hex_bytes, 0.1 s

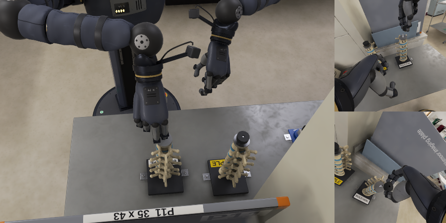R -17 643 390, 0 100 1, 11 1 -99, 24, tips 15 27 124, 24 65 125, 6 66 125, -10 43 56, -22 41 51. L 93 699 577, -41 91 -7, -16 0 99, 31, tips 16 -15 108, 16 -79 108, 6 -44 74, -10 -40 66, -21 -39 59. Base. Camera 926, 1 82 57, 100 -1 0

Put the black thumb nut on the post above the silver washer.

82980A81B8027FF80BE78800800800800800800800800800800800800800800800800800800800800800AC6800800800800800800800800800800800800800800800800800800
